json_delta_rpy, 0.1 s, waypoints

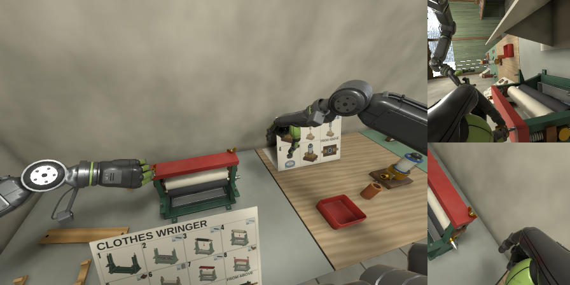R 435 -338 336, 1 1 -100, 91 42 1, 47, tips 15 4 125, 15 89 125, 7 43 74, -10 40 66, -21 39 60. L 460 102 283, 65 -45 -61, 51 85 -7, 0, tips 16 -40 124, 16 -54 125, 7 -45 63, -10 -43 56, -22 -42 51. Base. Head -14 40. Camera 105 -22 670, 75 -19 -64, -25 -97 0

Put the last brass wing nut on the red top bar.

{"right": {"position": {"x": 0.2, "y": -0.3, "z": -0.3}, "rotation": {"roll": 0.0, "pitch": -0.1, "yaw": -0.1}, "thumb": {"thumb_x": 0.0, "thumb_y": 0.1, "thumb_z": 0.0}, "index": {"index_x": 0.0, "index_y": 0.1, "index_z": 0.0}, "middle": {"middle_x": 0.0, "middle_y": 0.0, "middle_z": -0.1}, "ring": {"ring_x": 0.0, "ring_y": 0.1, "ring_z": -0.1}, "little": {"little_x": 0.2, "little_y": 0.0, "little_z": 0.0}}, "left": {"position": {"x": -0.1, "y": 0.2, "z": -6.8}, "thumb": {"thumb_x": 0.2, "thumb_y": -6.4, "thumb_z": -2.2}, "index": {"index_x": 1.1, "index_y": 6.6, "index_z": -2.3}, "middle": {"middle_x": -0.1, "middle_y": 0.0, "middle_z": -0.1}, "ring": {"ring_x": -0.1, "ring_y": -0.2, "ring_z": -0.4}, "little": {"little_x": 0.6, "little_y": 0.5, "little_z": 0.4}}}
